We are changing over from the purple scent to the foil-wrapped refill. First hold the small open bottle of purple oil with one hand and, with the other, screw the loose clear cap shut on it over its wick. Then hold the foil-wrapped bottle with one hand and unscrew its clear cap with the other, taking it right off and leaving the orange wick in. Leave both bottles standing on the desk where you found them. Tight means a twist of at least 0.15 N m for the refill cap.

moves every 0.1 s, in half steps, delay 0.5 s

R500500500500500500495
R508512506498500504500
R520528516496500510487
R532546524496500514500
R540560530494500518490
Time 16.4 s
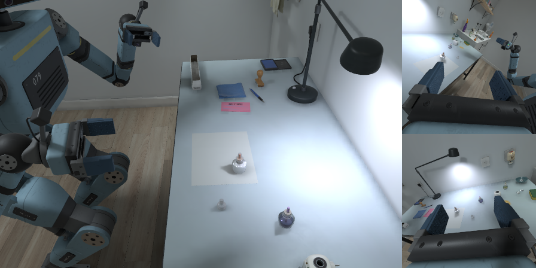C537 R452595371598507519518512402094e344667339 L446599520547507412416473453094e389677608

R546572536492500524500
R552578542490500526490
R554580542490500526500
R554582542492500526489
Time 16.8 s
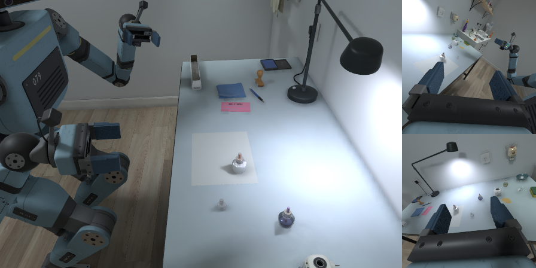C537 R454598373598511519518511402081e345666338 L446599520547507412416473453094e389677608

R552582542492498528500
R552582542490498528490
R554582540490498528500
R556582538492498528500
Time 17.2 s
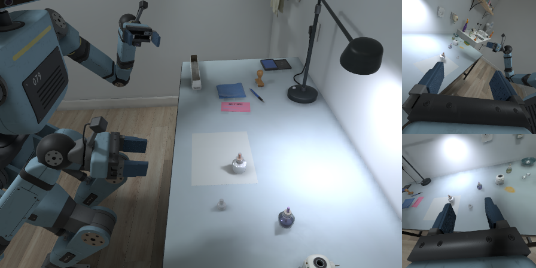C537 R466616382594530517515507401061e352664337 L446599520547507412416473453094e389677608

R556582532492498526500
R556584526492498526500
R552576518494498522500
R546566510498498514500
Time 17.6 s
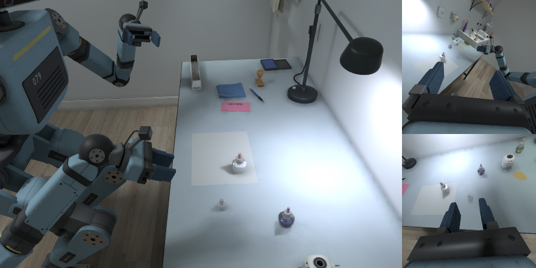C537 R478634391585550515515503401040e364663339 L446599520547507412416473453094e389677608

R536550506498500508500
R528536504
R518520502
R506508502
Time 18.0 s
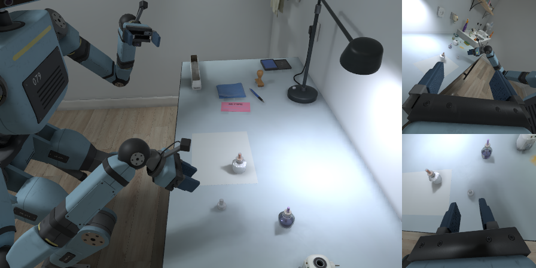C537 R491653398573567512516500401040e378666345 L446599520547507412416473453094e389677608

hold
R500500500
hold
hold
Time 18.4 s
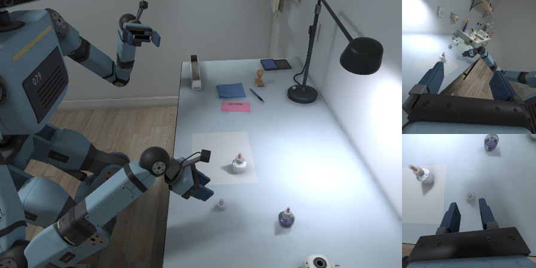C537 R498663399569571511516500401040e384668351 L446599520547507412416473453094e389677608

R498498500
R488488498
R478480496
R480480496
R490488498
R516516502
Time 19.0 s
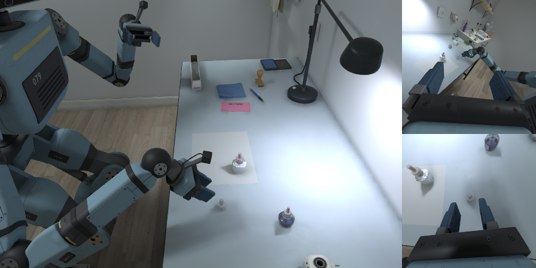C537 R498664399570571511516500401040e384668351 L446599520547507412416473453094e389677608

R542542506500500500497
R552552508
R550550508
R542542506500500500494
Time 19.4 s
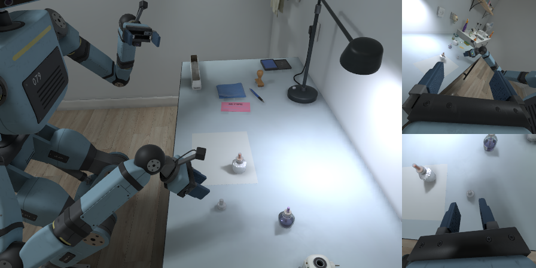C537 R495660399570571511516500401040e382667349 L446599520547507412416473453094e389677608

R532534506500500500491
R524524504
R514516502
R506508500
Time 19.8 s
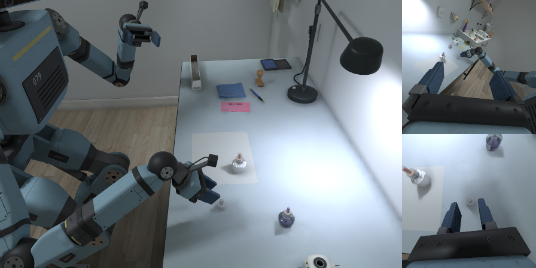C537 R502667400570571511516500401037e386669353 L446599520547507412416473453094e389677608

hold
hold
R500500500500500500480
hold
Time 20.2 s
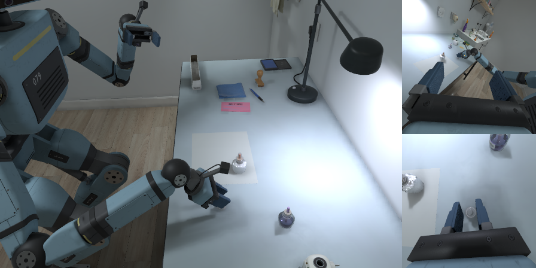C537 R510675401569571511516500401028e390670358 L446599520547507412416473453094e389677608

hold
hold
hold
hold
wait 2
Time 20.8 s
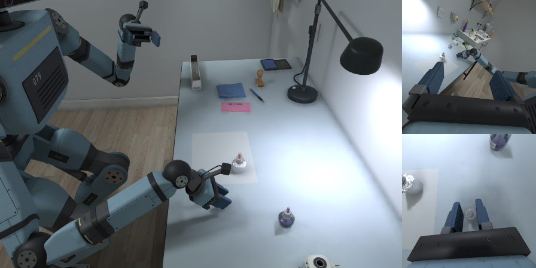C537 R511676401570571511516500401022e390671358 L446599520547507412416473453094e389677608

R494490516
R486482536
R478480554
R472484566
R468492576
R466498582
R466502584
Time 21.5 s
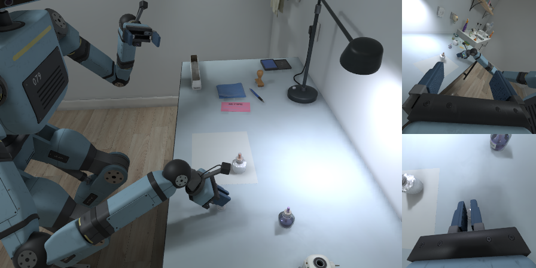C537 R510676401570571511516500401011e390671359 L446599520547507412416473453094e389677608

R466504584
R470508570
R476512554e502506514
R484516540e510488490
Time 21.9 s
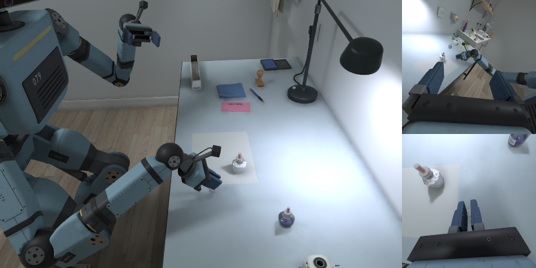C537 R504672417570571511516500401011e391674364 L446599520547507412416473453094e389677608

R492516524e512480478
R496512510e506488482
R498506502e502496490
hold
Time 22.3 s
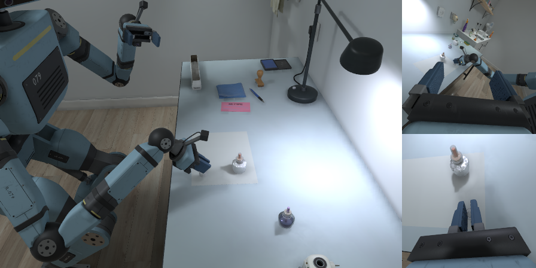C537 R497672433570571511516500401011e392679372 L446599520547507412416473453094e389677608

hold
hold
R500500500500500500529
hold
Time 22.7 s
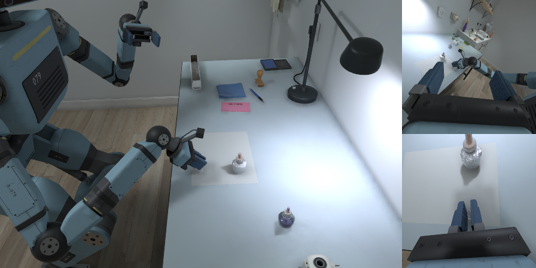C537 R494676440570571511516500401011e394676369 L446599520547507412416473453094e388677608

hold
hold
hold
hold
R494492498 L504504492500498508497
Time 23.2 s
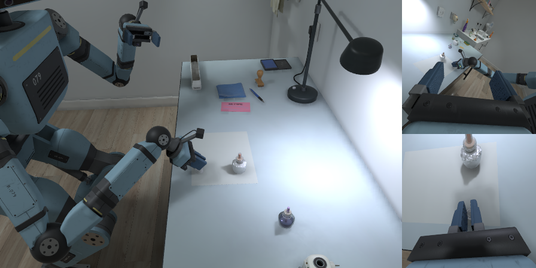C537 R494676440570571511516500401011e394676369 L446599520547507412416473453094e389677608

R484478496 L514512478500496522500
R472462492 L522520460502492536491
R464450488500500498500 L528528448502486546500
R480450472502500492505 L534532440502482554494
R512462450504500486500 L536534436502478560500
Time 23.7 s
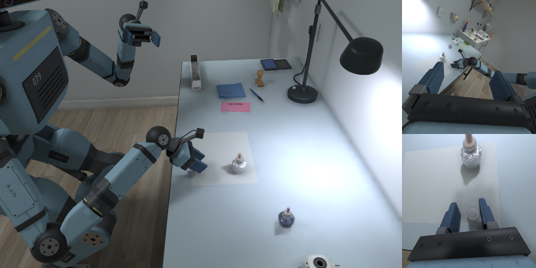C537 R494676440570571511516500401040e394676369 L446599520547507412416473453094e389677608

R540478436504500480509 L538536434502472562494
R554492432502500478500 L538538432500470562500
R558500434502500478504 L538536434500468560494e540492402
R560502434504500478500 L538536436500464558500
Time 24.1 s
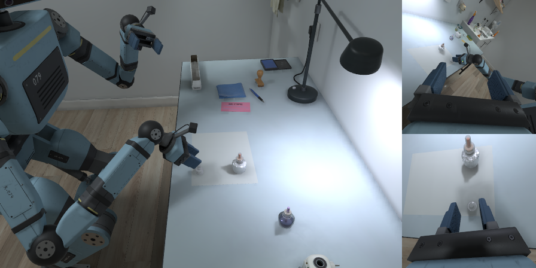C537 R488668438570570511516500401040e393674366 L451604512549520415429453448085e397676600

R560502432504502478505 L536534434500460556494
R560504432504502478500 L534534434500458554500e542466442
R560502434504500476504 L534534436502458552494e556446478
R558502436502500476500 L534534438502456550500e558438486
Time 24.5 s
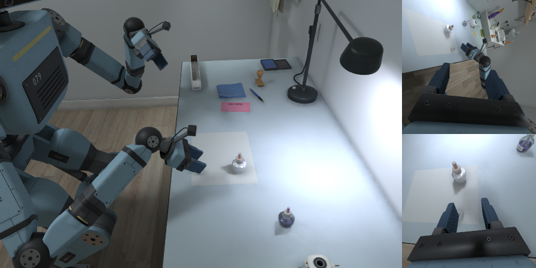C537 R495663426579560513516500401049e389671358 L459612497550543425469428438073e410674582

R558502434502500478504 L534534436502454548493e556434480
R560502434504500478500 L534534436502452548500e552432474
R560502434504502478506e512510520 L534536438504450548493e550428470
R560502434504502478500e514524538 L534536438506450544500e546426464
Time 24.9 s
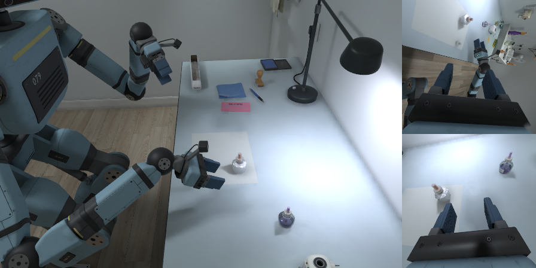C537 R509663411588546514515500401058e386669354 L467620483546565439522425437061e418670564

R556508442502500482500e522518538 L534540440508448542493e532438448
R552514456500500488500e530504526 L532544440510446540500e514458428
R544516476500502494500e530494516 L528550444512446536500e510460430
R532516492e526492512 L526556450514444532500e504464430
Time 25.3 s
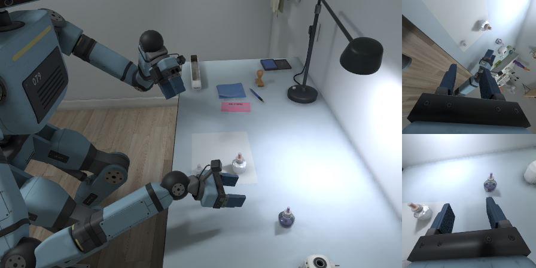C537 R522663396594529515516500401066e387667352 L475628468537582456568444452048e430656559

R520512502e516496510 L522564458516442530500e500468432
R508508502e508500506 L518572462518442528500e496470436
Re502500502 L516572470516450522500
L512566476512466514500
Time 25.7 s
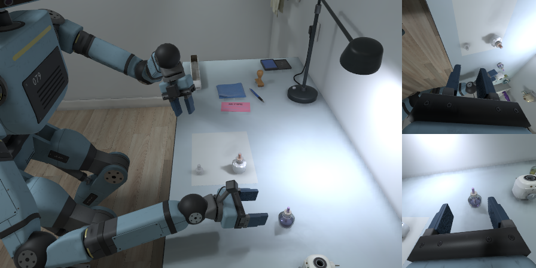C537 R533665385597517515515500401072e392670359 L482636456524593472593469479034e437643546

L510556482506482506500e482508458
L510544486502494502500
L506528490
L502512496
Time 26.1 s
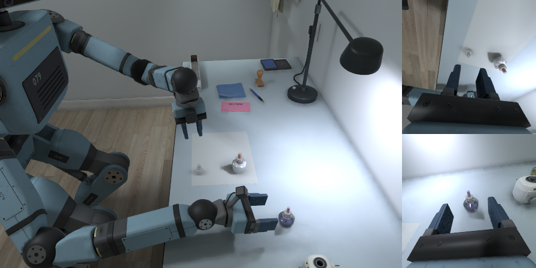C537 R539668383598516514515500401072e396668360 L488651445506600493597496526034e438635531

L500504498e504494506
Le506492508
hold
hold
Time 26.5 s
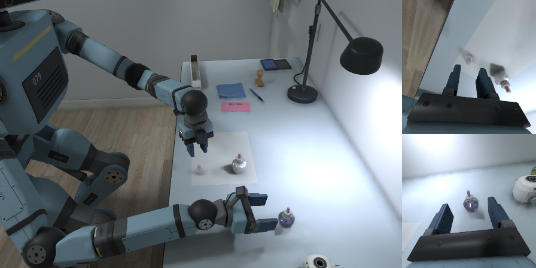C537 R539668383598516514515500401072e396669360 L490664440500600500591500542034e434635521

hold
R512508502 L502512498
R526516504 L502526496500500500497
R538524506 L502538496
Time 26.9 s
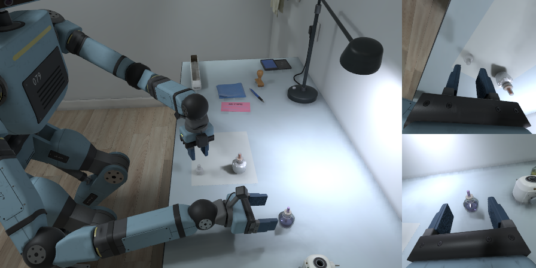C537 R539668383598516514515500401072e396669360 L491665440500600500591500541034e435634521

R542526506502500500493 L502542496
R540518506 L500538498500500500496
R536510504500500500492 L500532498500500500495
R524504504 L500522500
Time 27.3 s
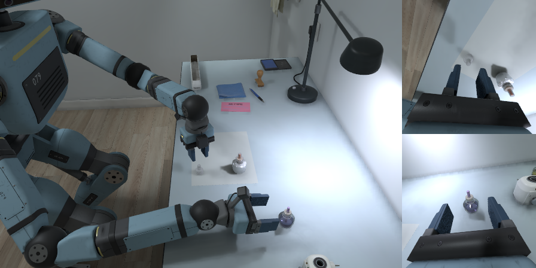C537 R541669383598516514515500401072e397668361 L491667439500600500591500541034e434634521

R514502502 L500512500
R506502500 L500506500
hold
hold
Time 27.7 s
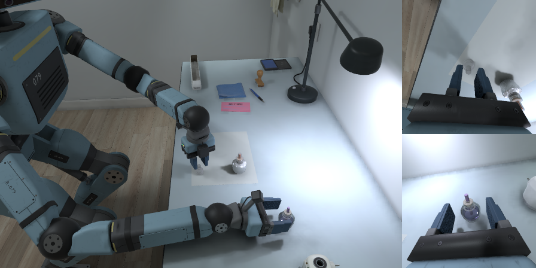C537 R549673385598515515515500401065e405664364 L491675439500600500591500541027e433636520

R500500500500500500476 L500500500500500500482
hold
hold
hold
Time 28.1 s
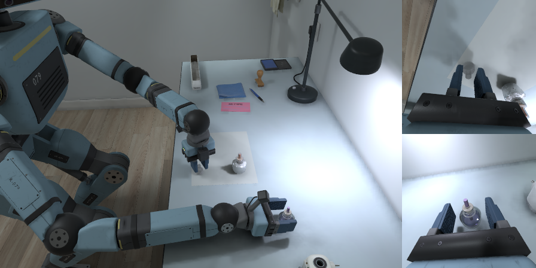C537 R553674385598515515515500401062e409662365 L491678439500600500591500541026e432637519

hold
hold
hold
hold
hold
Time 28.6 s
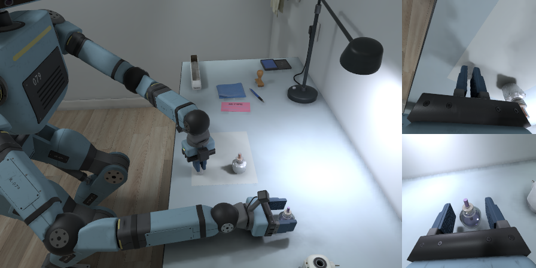C537 R553674385598515515515500401062e409662365 L491678439500600500591500541011e432637519

R500500502500500500492
hold
R500500500
hold
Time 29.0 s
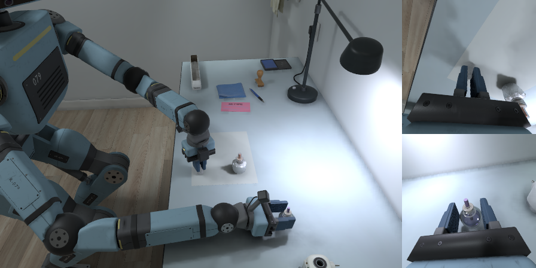C537 R553674385598515514515500401045e409662365 L491678439500600500591500541011e432637519

R498498502 L500498500
R486490514498496500500 L500482502
R474482530500492500500 L502462502
R460480546500488500500 L502444500
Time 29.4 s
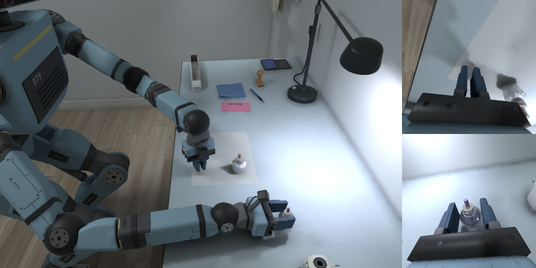C537 R553674385598515514515500401044e409662366 L491678439500600500591500541011e432637519

R448486558500486500500 L502432500
R438492566500482500500 L502426504
R432498574500480500500 L504426506
R430500576500480498500 L510440510
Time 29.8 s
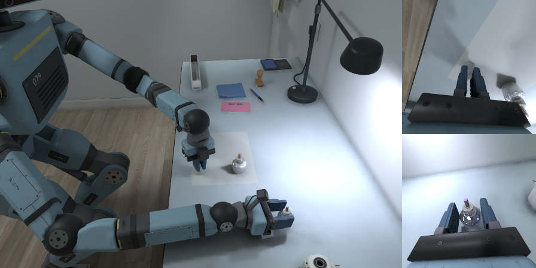C537 R552673386598516516516500401044e408663365 L491677439500600500591500541011e433637520

R430500578500480498500 L516458516
R430500578500480500500 L516480518
R430500576500480500500 L514494516
R428500576502478500500e474496478 L508500508
